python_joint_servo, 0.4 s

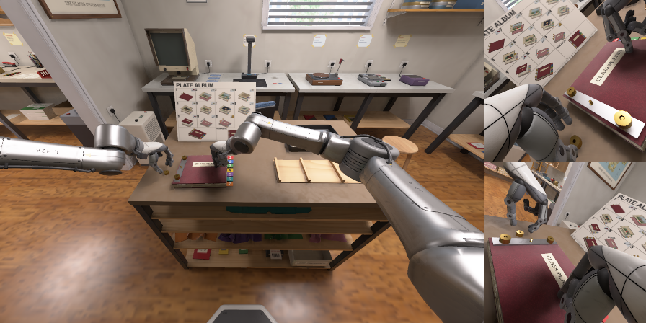R joints 72 31 -64 86 -118 51 -146, 635 108 43, 0 19 -98, 76 63 12, 0, tips 22 48 87, 18 54 135, 7 47 80, -11 44 72. L joints 91 82 -117 118 47 -26 64, 629 330 42, 0 0 -100, -94 35 0, 32, tips 15 -27 134, 26 -75 135, 6 -75 135, -11 -44 71. Torso joints 690. Base. Head 0 42. Camera 138 1 516, 74 0 -67, 0 -100 0
right.servo_j([1.261, 0.545, -1.121, 1.506, -2.066, 0.892, -2.546])
right.gripper.move(0.000)
right.move_thumb(0.022, 0.048, 0.087)
right.move_index(0.018, 0.054, 0.135)
right.move_middle(0.007, 0.047, 0.080)
right.move_ring(-0.011, 0.044, 0.072)
left.servo_j([1.596, 1.425, -2.041, 2.063, 0.826, -0.462, 1.114])
left.gripper.move(0.032)
left.move_thumb(0.015, -0.027, 0.134)
left.move_index(0.026, -0.075, 0.135)
left.move_middle(0.006, -0.075, 0.135)
left.move_ring(-0.011, -0.044, 0.071)
torso.move(0.690)
base.move(0.000, 0.000, 0.000)
head.move(0.001, 0.732)

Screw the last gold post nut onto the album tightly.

right.servo_j([1.255, 0.539, -1.127, 1.496, -2.065, 0.890, -2.551])
right.move_index(0.016, 0.062, 0.136)
right.move_middle(0.006, 0.047, 0.080)
right.move_ring(-0.011, 0.043, 0.072)
left.servo_j([1.577, 1.424, -2.032, 2.054, 0.807, -0.455, 1.122])
left.move_middle(0.006, -0.074, 0.135)
left.move_ring(-0.011, -0.044, 0.070)
head.move(0.003, 0.733)
